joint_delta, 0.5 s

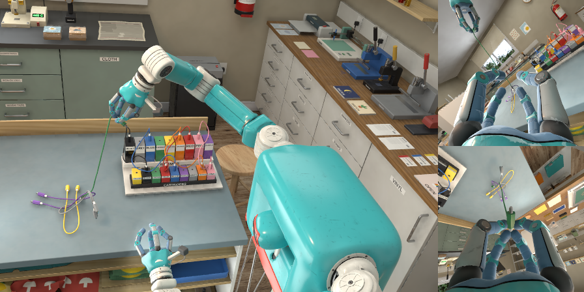R joints 83 78 -40 102 82 -104 37, 497 -381 434, 50 -11 -86, 87 8 49, 10, tips 0 -15 122, 14 0 122, 0 8 120, -9 0 119. L joints 59 20 -82 82 -135 -31 -74, 418 -153 184, 9 -96 25, -100 -9 -1, 30, tips 0 22 123, 22 0 123, 0 -22 123, -21 0 124. Torso joints 511. Base. Camera 555 744 1123, -26 -78 -56, -96 24 12

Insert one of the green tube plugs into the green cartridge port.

R627488490449445494787490t500509496i486500493m500492495r507500496 L500500501501501501500501t500500500i500500500m500500500r500500500 T499 B500500500
